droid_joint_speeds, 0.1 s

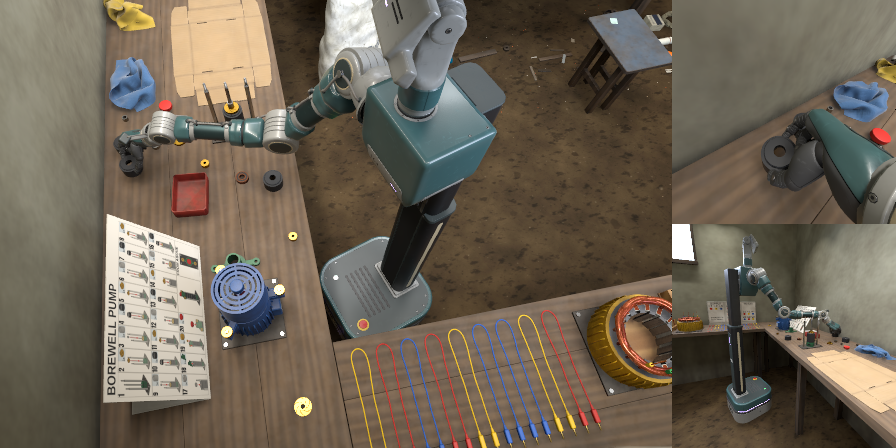R joints 24 23 25 59 0 -45 55, 610 -549 858, 48 14 -87, 28 -96 0, 36, tips 15 11 124, 15 80 125, 7 44 66, -10 40 58, -21 40 53. Torso joints 814. Base. Camera 466 403 2036, -23 -37 -90, -87 48 3

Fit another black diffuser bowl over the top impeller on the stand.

[-0.35, 0.32, 0.10, 0.59, 0.83, -0.44, -0.60, 0.78, 0.000, 0.000, 0.000, 0.000, 0.000, 0.000, 0.000, 0.000, 0.000, 0.000, 0.000, 0.000, 0.000, 0.000, 0.000, 0.000, 0.000, 0.000, 0.00]
